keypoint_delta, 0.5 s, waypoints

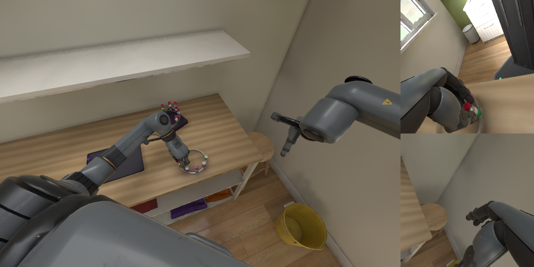R 306 427 309, 0 100 0, 61 0 79, 96, tips 17 -13 122, 29 106 123, 6 107 125, -18 107 121. L -98 652 351, -1 100 -1, -79 0 62, 12, tips 16 -33 124, 25 -62 124, 6 -61 124, -13 -42 57. Camera 1500, 0 78 62, 100 0 0

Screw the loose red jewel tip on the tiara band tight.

R500500500 L501499498489500468511500533t500504500i500497501m500497500r500501506
